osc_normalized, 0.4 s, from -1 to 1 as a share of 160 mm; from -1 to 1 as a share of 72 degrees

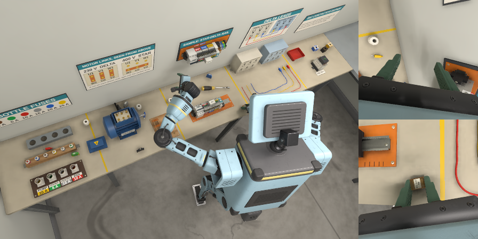R 521 -153 26, 45 23 -86, 48 -88 1, 27. L 612 380 294, 72 16 -67, 69 -13 71, 75. Base. Camera -168 680 1560, 37 -19 -91, -15 -98 14

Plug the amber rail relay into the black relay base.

[0.016, 0.045, 0.084, -0.003, -0.002, 0.015, 0.69, 0.000, 0.000, 0.000, 0.000, 0.000, 0.000, -0.36, 0.000, 0.000, 0.000]
